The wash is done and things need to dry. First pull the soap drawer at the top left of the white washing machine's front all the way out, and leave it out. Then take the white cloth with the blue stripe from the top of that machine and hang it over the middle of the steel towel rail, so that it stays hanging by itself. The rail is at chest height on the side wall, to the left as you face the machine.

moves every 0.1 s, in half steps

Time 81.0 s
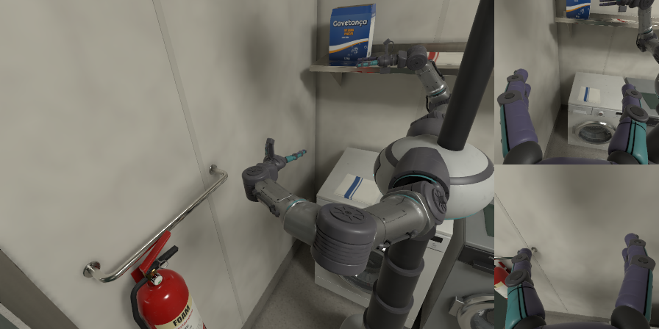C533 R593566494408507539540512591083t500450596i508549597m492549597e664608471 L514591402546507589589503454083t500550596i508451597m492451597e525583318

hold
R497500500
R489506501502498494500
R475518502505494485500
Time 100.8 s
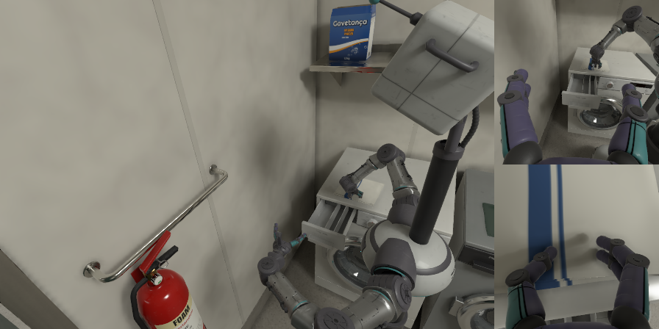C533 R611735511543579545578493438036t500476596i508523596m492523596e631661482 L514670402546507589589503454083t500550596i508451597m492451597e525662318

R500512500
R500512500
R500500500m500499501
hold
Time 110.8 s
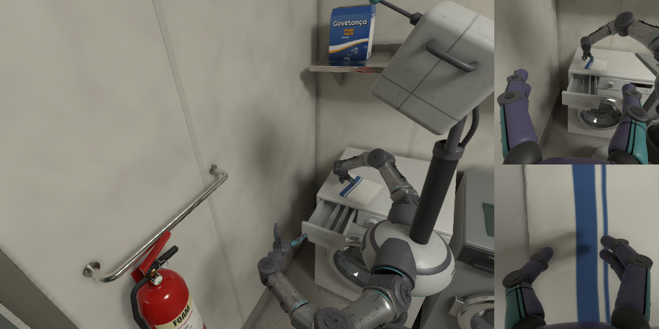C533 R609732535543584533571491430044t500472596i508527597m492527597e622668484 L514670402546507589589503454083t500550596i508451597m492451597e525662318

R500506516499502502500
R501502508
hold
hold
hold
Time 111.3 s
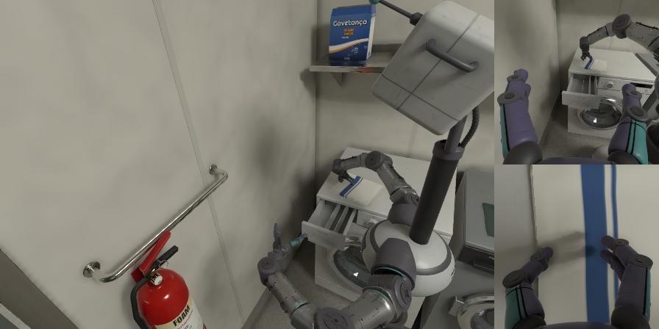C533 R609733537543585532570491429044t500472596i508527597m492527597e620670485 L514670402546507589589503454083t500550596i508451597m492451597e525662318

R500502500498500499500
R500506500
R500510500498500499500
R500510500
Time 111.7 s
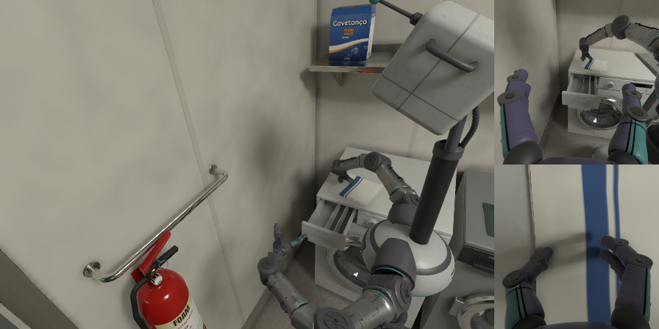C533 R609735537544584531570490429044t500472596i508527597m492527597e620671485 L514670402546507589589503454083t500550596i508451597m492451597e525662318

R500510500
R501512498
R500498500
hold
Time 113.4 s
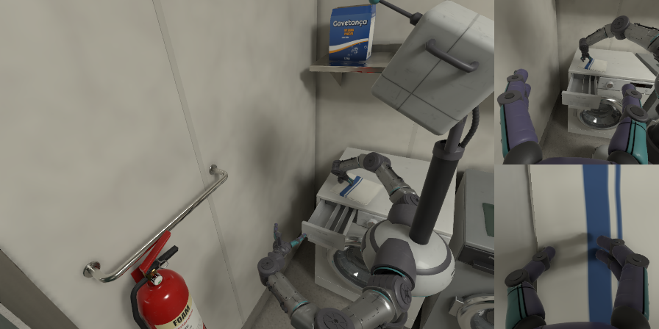C533 R609735537543584532570491429037t500474596i508523597m492523597e619671485 L514670401546507589589503454083t500550596i508451597m492451597e525662318

Rt500505500i500495500m500495500
Rt500505500i500495500m500495500
R501506498t500505500i500495500m500495500
Rt500505500i500495500m500495500
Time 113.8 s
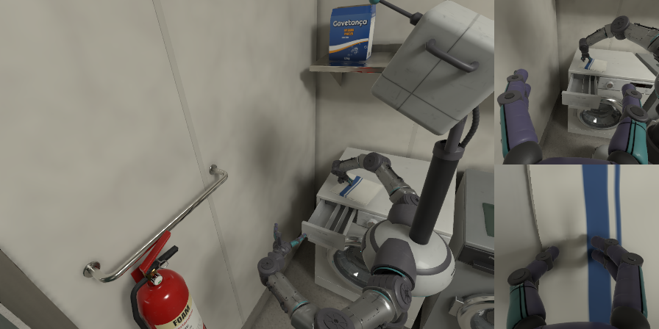C533 R609735537543584532570491429029t500478596i508518597m492519597e619671485 L514670401546507589589503454083t500550596i508451597m492451597e525662318

R503504500t500505500i500495500m500494500
Rt500505500i500495500
Rt500505500i500495500m500494500
Rt500505500i500495500m500494500
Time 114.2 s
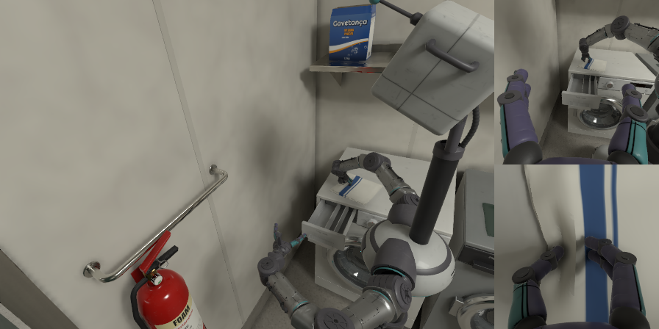C533 R609735537543584531570490429020t500483596i508512597m492515597e619671485 L514670401546507589589503454083t500550596i508451597m492451597e525662318

R503506500t500505500i500495500m500494500
Rt500505500i500495500m500493499
Rt500505500i500494500m500497499
Rt500505500i500494500m500498499
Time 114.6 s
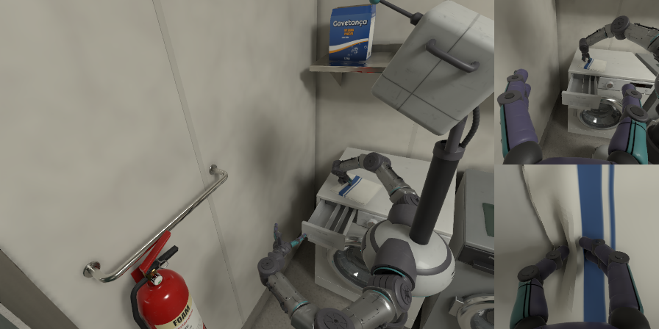C533 R609735537544584531570490429011t500488596i508507597m492513597e619671485 L514670401546507589589503454083t500550596i508451597m492451597e525662318

R500504500t500505500i500494500
R500504500t500505500i500493499m500499500
Rt500506500i500492499
Rt500503499i500495498
R502506501t500517491i500485492m500487495
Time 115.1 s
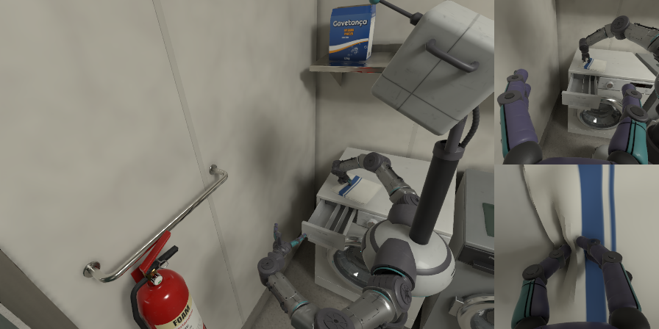C533 R609735537544584531570490429009t500490597i508505599m492514597e619671485 L514670401546507589589503454083t500550596i508451597m492451597e525662318

Rt500528480i500475483m500477489
Rt500532471i500470477m500471483
Rt500530473m500477486
Rt500529473
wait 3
L500498500
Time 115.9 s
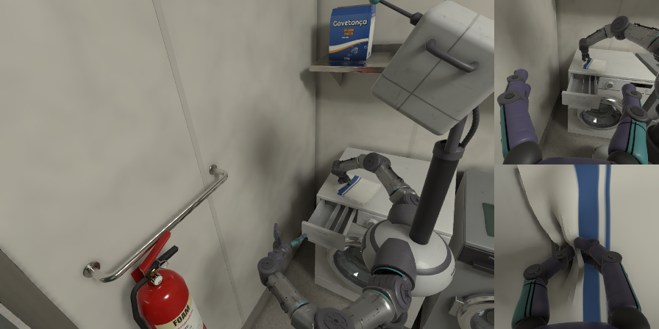C533 R609736537544584531570490429000t500494595i508503597m492507595e619671485 L514670401546507589589503454083t500550596i508451597m492451597e525662318

R500498500e500496500 L500494500e500494500
R500490500e500488500 L502486501e500486500
R502482501e500480500 L502478501e500478500
R503472500e500472500 L500472500e500472500
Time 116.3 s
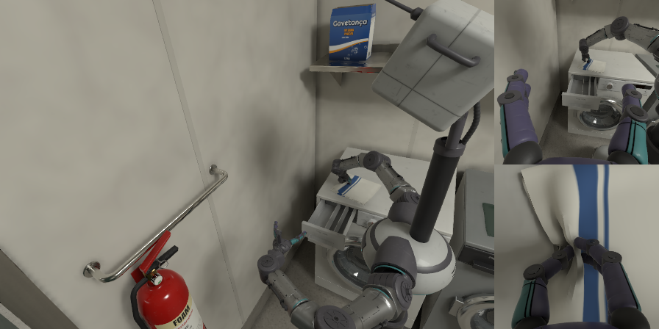C533 R609733537544584531570490429000t500494595i508503597m492507594e619669485 L514667402546507589589503454083t500550596i508451597m492451597e525660318

R501466498e500466500 L500468500e500466500
R498460499e500462500 L500460500e500462500
R500454500e500458500 L501454498e500460500
R500452500e501456498 L501452498e501458498
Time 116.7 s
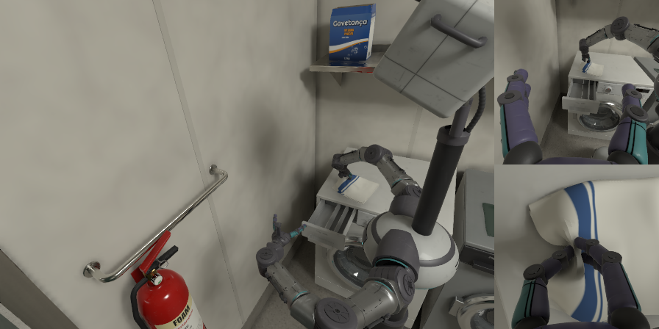C533 R609725537544584531570490429000t500494595i508503597m492507594e619660485 L514659402546507589589503454083t500550596i508451597m492451597e526651318

R500454500e501458498 L500454500e500458500
R500460500e500460500 L500460500e500460500
R500458500e500460500 L500460500e500460500
R500460500e500462500 L500462500e500462500
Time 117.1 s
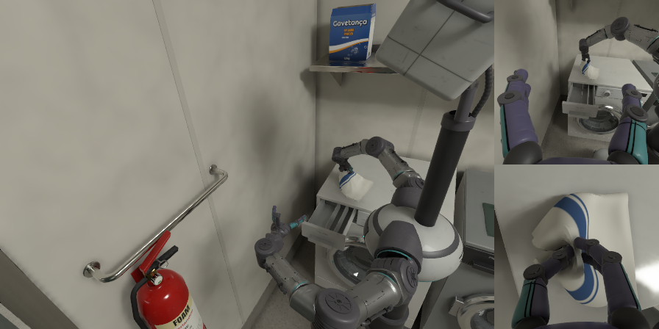C533 R609715537544584531570490429000t500494595i508503597m492507594e619651485 L514649402546507589589503454083t500550596i508451597m492451597e526642318

R501462498e500462500 L500462500e500462500
R501464498e500462500 L500462500e500462500
R500460500e500462500 L501460498e500462500
R500460500e500462500 L501462498e500462500
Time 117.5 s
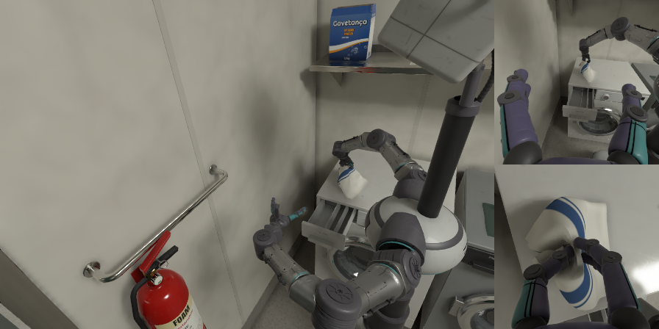C533 R609706537544584531570490429000t500494595i508503597m492507594e619642485 L514640402546507589589503454083t500550596i508451597m492451597e526634318

R500462500e500462500 L500462500e500462500
R500462500e500462500 L500462500e500462500
R500462500e500462500 L500462500e500462500
R501462498e500462500 L500462500e500462500
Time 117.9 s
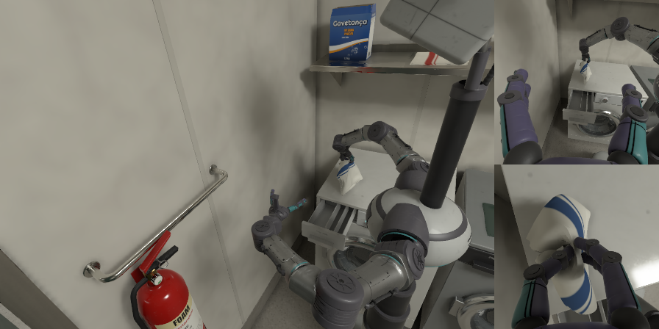C533 R609698537544584531570490429000t500494595i508503597m492507594e619634485 L514632402546507589589503454083t500550596i508451597m492451597e526625318

R500462500e500462500 L500462500e500462500
R500460500e500462500 L501462498e500462500
R500460500e500462500 L501462498e500462500
R501460498e500462500 L500460500e500462500
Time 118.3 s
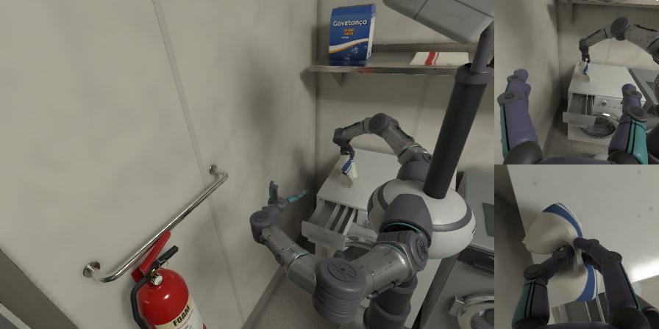C533 R609689537544584531570490429000t500494595i508503597m492507594e619626485 L514624402546507589589503454083t500550596i508451597m492451597e526617318

R501464498e500464500 L500464500e500464500
R500464500e500466500 L500464500e500466500
R500466500e499466502 L500466500e498466499
R500462500e500462500 L501462498e498462499
